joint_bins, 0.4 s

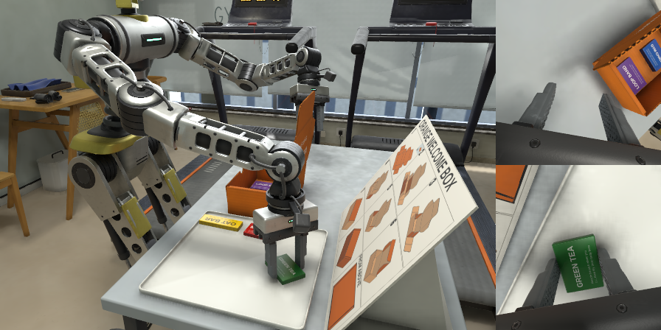R joints 66 29 -69 34 68 -74 49, 588 -371 780, 5 -5 -100, -72 -69 0, 49. L joints 53 28 -42 83 67 -89 -12, 541 128 912, 15 -40 -91, -76 -63 15, 56. Torso joints 409. Base. Camera 706 -935 1219, -30 88 -38, 95 32 -1

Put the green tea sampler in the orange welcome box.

126 162 132 200 130 103 149 102 128 128 128 128 128 128 128 131 128 128 128 128
